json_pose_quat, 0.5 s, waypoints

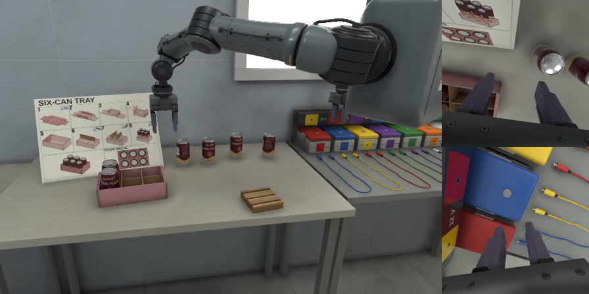R 340 -344 149, 1 0 -100, -100 -2 -1, 32. L 647 329 167, 0 0 -100, -39 -92 0, 64. Base. Camera -288 866 511, 70 -61 -36, -65 -76 2
{"right": {"position": [0.340, -0.344, 0.149], "rotation": [0.002, -0.714, 0.700, -0.001], "gripper": 0.032}, "left": {"position": [0.647, 0.329, 0.167], "rotation": [0.001, 0.980, -0.199, -0.001], "gripper": 0.064}, "base": [0.000, 0.000, 0.000]}

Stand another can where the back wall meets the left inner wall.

{"right": {"position": [0.339, -0.342, 0.149], "rotation": [0.003, -0.714, 0.700, -0.001]}, "left": {"position": [0.646, 0.331, 0.166], "rotation": [0.000, 0.980, -0.199, -0.001]}, "base": [0.004, -0.028, 0.000]}
